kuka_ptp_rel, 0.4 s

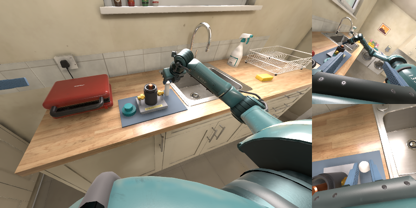R joints 54 44 -38 93 -133 83 28, 611 -304 119, 57 1 -82, 1 -100 0, 28. L joints 35 30 12 114 -65 88 -7, 399 183 336, 11 -99 -7, -92 -13 37, 110. Torso joints 436. Camera 107 -31 461, 69 -27 -67, -37 -93 0

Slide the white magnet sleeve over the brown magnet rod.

R: PTP_REL {A1 10.65, A2 -1.11, A3 1.38, A4 -1.82, A5 5.97, A6 8.82, A7 -4.72}
R: GRIP(18.1)
